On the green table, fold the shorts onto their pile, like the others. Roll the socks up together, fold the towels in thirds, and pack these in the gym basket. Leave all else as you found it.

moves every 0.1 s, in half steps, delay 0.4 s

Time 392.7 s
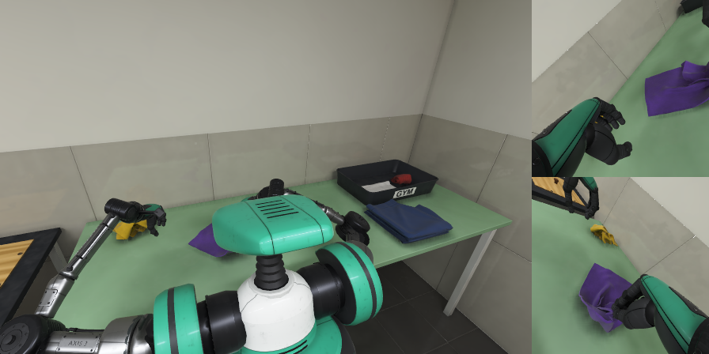C527 R484650445492599506422489562000t514541625i522550625m505551625r487547622l473549610e581644433 L404646432501599517492517402033t515477624i521429626m504429625r487429621l473427609e381635324

R532558460495480493500
R530558460495480491500
R530558460496480489500
R529558458496480489500
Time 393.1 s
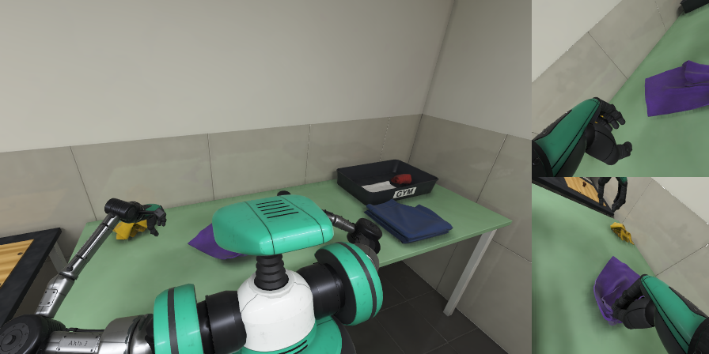C527 R491662437496600503413495550000t514541625i522550625m505551625r487547622l473549610e591648428 L404646432501599517492517402033t515477624i521429626m504429625r487429621l473427609e381635324

R529558458495482491500
R528554462495482491500
R521540471495486493500
R513526482497492495500
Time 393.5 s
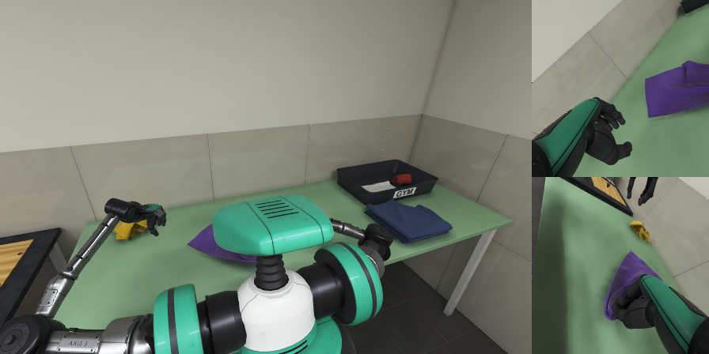C527 R498674429502600500407502537000t514542624i522550625m505551625r487547622l473549610e599650422 L404646432501599517492517402033t515477624i521429626m504429625r487429621l473427609e381635324

R505512491498496498500
hold
hold
hold
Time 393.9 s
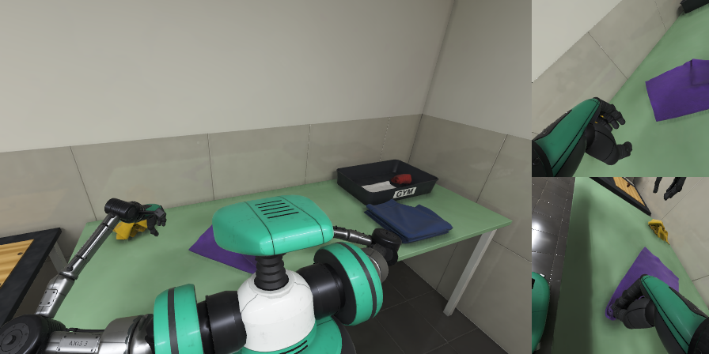C527 R503684422507600497404508526000t514542624i522550625m505551625r487547622l473549610e605651418 L404646432501599517492517402033t515477624i521429626m504429625r487429621l473427609e381635325

hold
Rt506536480
Rt504524488i498488495m500497497r500506500l499504500
Rt502501497i499505499m499509499r500513501l498513501
Rt501484500i499516501m500517500r499521500l499519500
Rt502479501i498517500m500516500r500516500
Rt502481502i498515499r500510499l501506499
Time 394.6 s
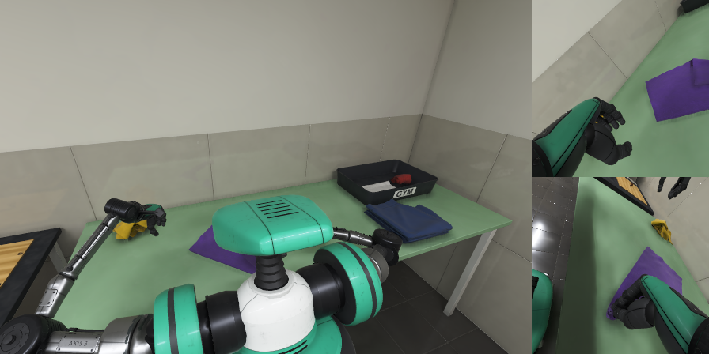C527 R503685422508600497404509525000t514542624i522550626m505551625r487547622l473549610e605651417 L404646432501599517492517402033t515477624i521429626m504429625r487429621l473427609e381635325

Rt500493500i499506499m500503500l501506499
Rt500499500
Ri500499500
Rt500501500l500501500
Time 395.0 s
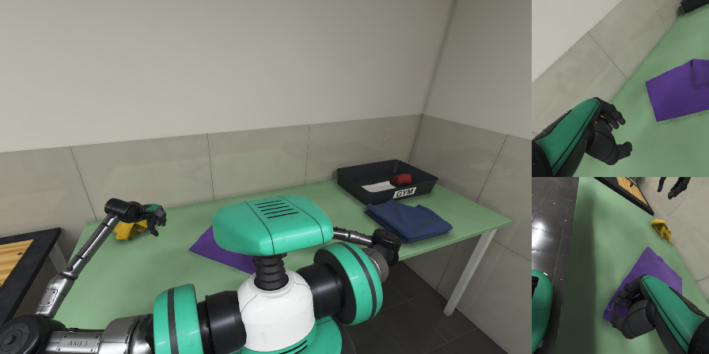C527 R503685422508600497404509525025t515527624i522566626m504568625r487568622l472567610e605651417 L404646432501599517492517402033t515477624i521429626m504429625r487429621l473427609e381635325

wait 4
R500496500
R502480498502502502500
R502460500504502503500
R494438511503504505500
R484428524503506507500
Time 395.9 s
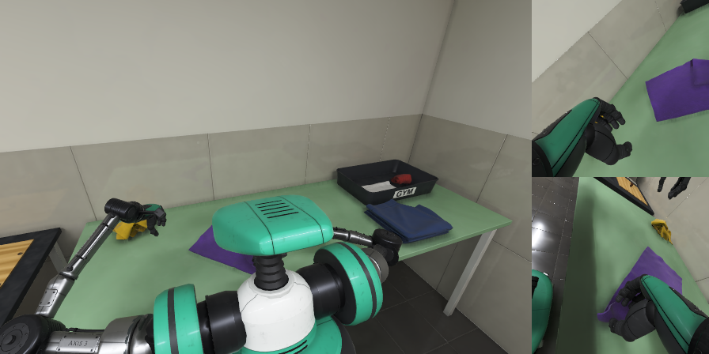C527 R503685422508600497404509525030t515524624i521569625m504570625r487570621l473572609e605651417 L404646432501599517492517402033t515477624i521429626m504429625r487429621l473427609e381635325

R469434544503506509500e465490531
R457446558503506509500e456496536
R449454567503506509500
R447458569503506507500
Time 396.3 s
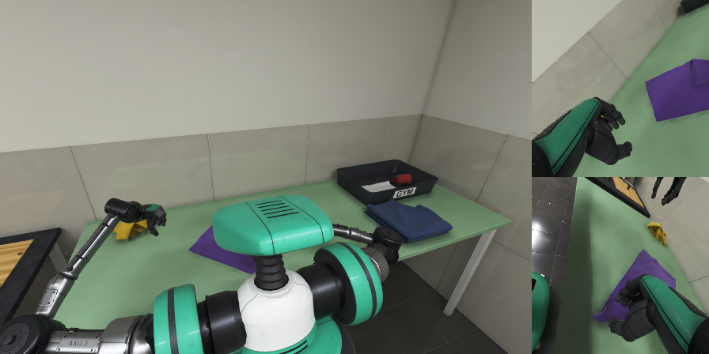C527 R503678422506600499404506527030t515524624i521569625m504569625r487570621l473572609e605649418 L404646432501599517492517402033t515477624i521429626m504429625r487429621l473427609e381635325

R445464568503506507500
R443474570503506507500
R438484571
R436494571503502505500
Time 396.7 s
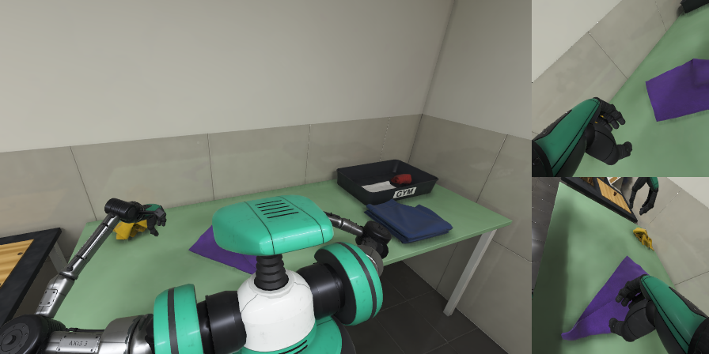C527 R495666433500600500405500531030t515524624i521569625m504569625r487570621l473572609e596648425 L404646432501599517492517402033t515477624i521429626m504429625r487429621l473427609e381635325

R434498571
R436500571
R436500571502502502500
R439500569503502505500e439488513
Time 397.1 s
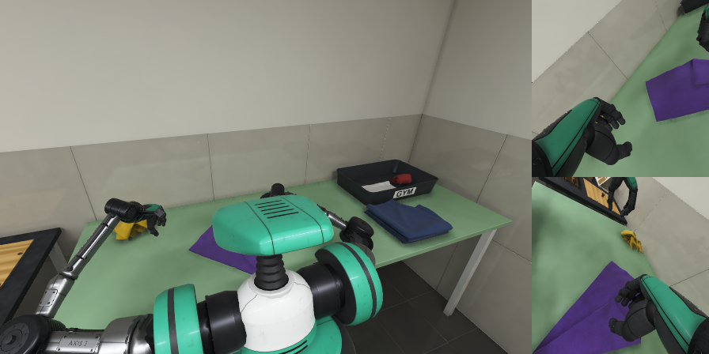C527 R483660448497600501406497534030t515524624i521569625m504569625r487570621l473572609e583649432 L404646432501599517492517402033t515477624i521429626m504429625r487429621l473427609e381635325

R453502553
R471500532
R488500514
hold
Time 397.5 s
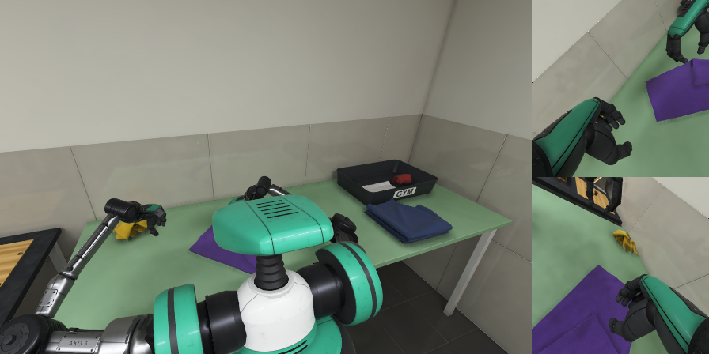C527 R470660462496600502406495535030t515524624i521569625m504569625r487570621l473572609e569648436 L404646432501599517492517402033t515477624i521429626m504429625r487429621l473427609e381635325

hold
hold
B500496500
B500484499
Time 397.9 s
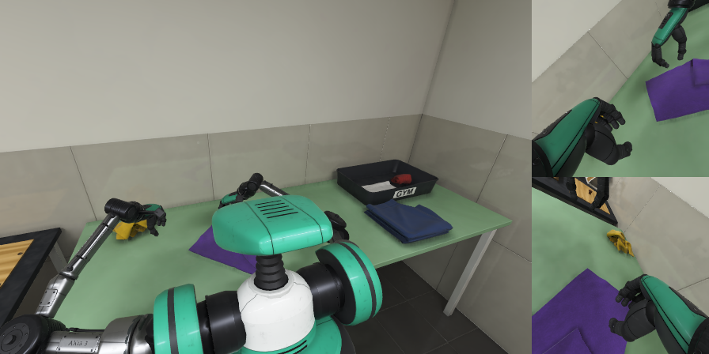C527 R463660470494600503407494535030t515524624i521569625m504569625r487570621l473572609e561646437 L404646432501599517492517402033t515477624i521429626m504429625r487429621l473427609e381635325

B501468498
B501454498
B501446497
B500445497
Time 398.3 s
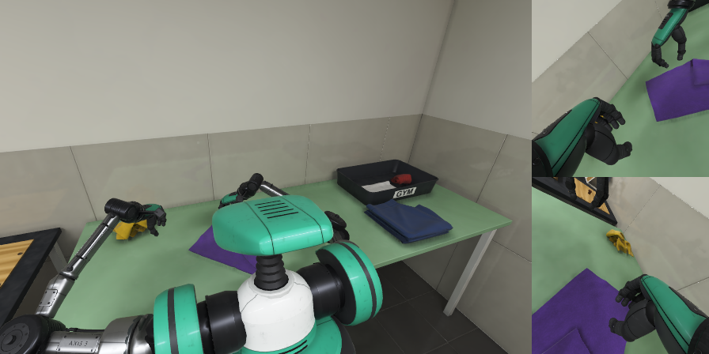C527 R463660470494600503407493535030t515524624i521569625m504569625r487570621l473572609e562647437 L404646432501599517492517402033t515477624i521429626m504429625r487429621l473427609e381635325

B500452497
B500465498
B501482499
hold
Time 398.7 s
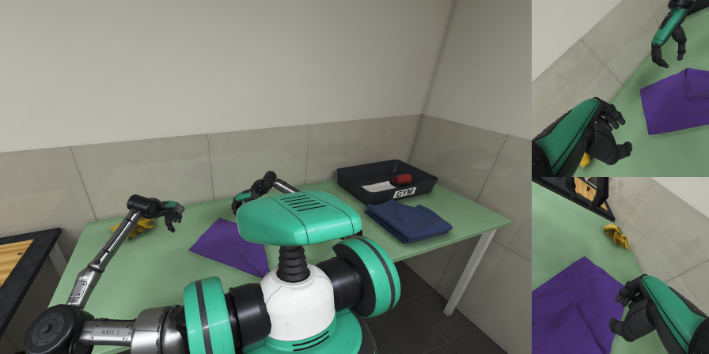C527 R480660477494600503407493536030t515524624i521569625m504569625r487570621l473572609e578646443 L420646439501599517491517402033t515477624i521429626m504429625r487429621l473427609e396635332

hold
hold
hold
hold
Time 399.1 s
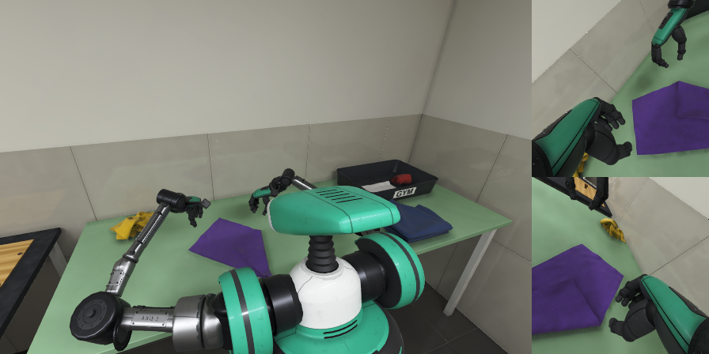C527 R495660483493600503407493536030t515524624i521569625m504569625r487570621l473572609e593647448 L436646445501599517491517402033t515477624i521429626m504429625r487429621l473427609e410635338

hold
hold
hold
hold
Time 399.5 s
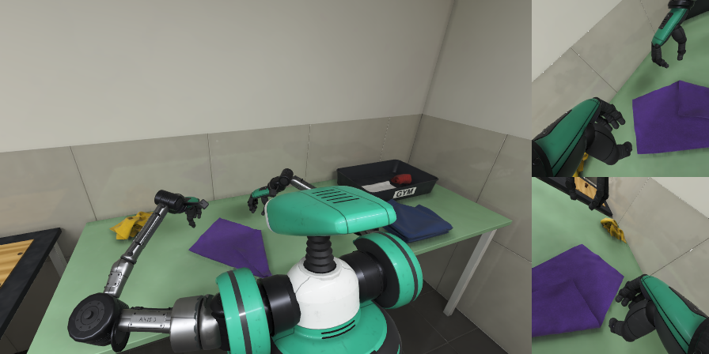C527 R494660482494600503407493536030t515524624i521569625m504569625r487570621l473572609e592647448 L434646445501599517491517402033t515477624i521429626m504429625r487429621l473427609e410635338

hold
R496502501 L504506501498492500500
R489506504 L508514501498484500500
R482510509 L514522500496474499500
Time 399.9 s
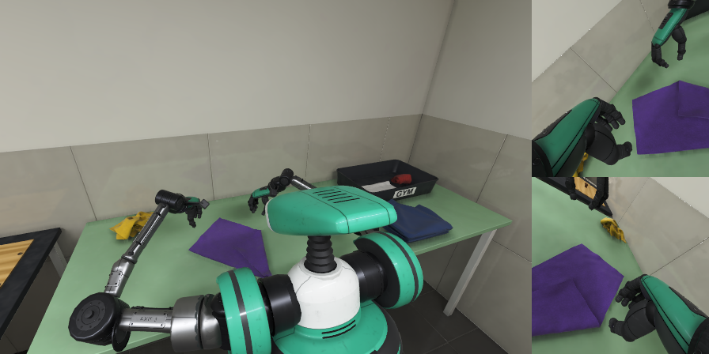C527 R494660482494600503407493536030t515524624i521569625m504569625r487570621l473572609e593647448 L434646445501599517491517402033t515477624i521429626m504429625r487429621l473427609e410635338

R478512513 L516526500496468497500
R476512512498498498500 L520528501496464497500
R476514512 L520530503496462499500
R476514512 L520532503494462499500
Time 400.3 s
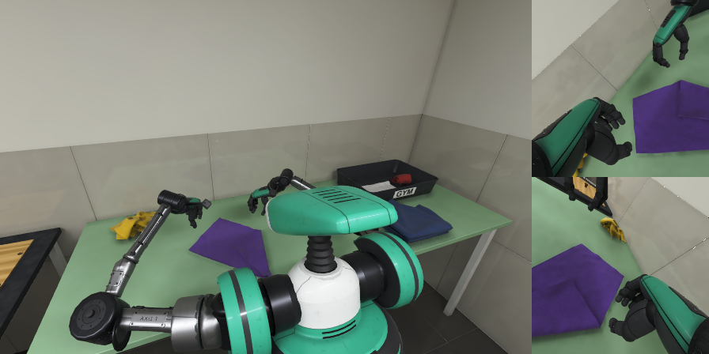C527 R493661483494600503407493536030t515524624i521569625m504569625r487570621l473572609e592647448 L435647445501599516496516401033t515477624i521429626m504429625r487429621l473427609e410635338

R478516513 L518530503494462499500
R476514512500500500500 L518530501494462497500
R476514512 L520528501496462499500
R476512512500500498500 L520530501496462499500
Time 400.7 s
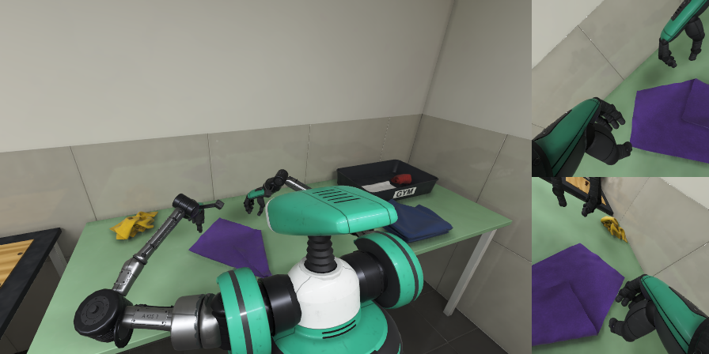C527 R488663485495600502407495535030t515524624i521569625m504569625r487570621l473572609e586646448 L439653445498599513520513403033t515477624i521429626m504429625r487429621l473427609e410637342

R476514512500498498500 L518530503496462499500
R476514512 L518532503494464497500e513508549
R476516512 L520532503494464497500
R476522514500500500500 L522536503496462499500
